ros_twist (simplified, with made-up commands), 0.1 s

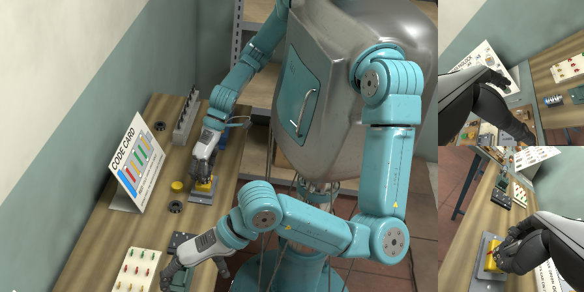R 333 -70 868, 0 0 -100, 73 68 0, 33, tips 15 22 124, 21 70 126, 4 70 125. L 457 397 1029, 0 0 -100, -100 0 0, 96, tips 15 12 123, 21 -106 124, 4 -106 125. Base. Camera 589 965 1833, -21 -75 -63, -97 24 5

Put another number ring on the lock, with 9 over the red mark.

right_twist: {linear: {x: 0.000, y: 0.000, z: 0.010}, angular: {x: 0.00, y: 0.00, z: 0.00}}
right_gripper: {position: 0.032}
right_thumb: {thumb_x: 0.000, thumb_y: -0.051, thumb_z: 0.000}
right_index: {index_x: 0.001, index_y: 0.040, index_z: 0.000}
right_middle: {middle_x: 0.000, middle_y: 0.020, middle_z: 0.000}
left_twist: {linear: {x: 0.000, y: 0.000, z: 0.000}, angular: {x: 0.00, y: 0.00, z: 0.00}}
left_gripper: {position: 0.096}
left_thumb: {thumb_x: 0.000, thumb_y: 0.000, thumb_z: 0.000}
left_index: {index_x: 0.000, index_y: 0.000, index_z: 0.000}
left_middle: {middle_x: 0.000, middle_y: 0.000, middle_z: 0.000}
cmd_vel: {linear: {x: 0.000, y: 0.000}, angular: {z: 0.00}}
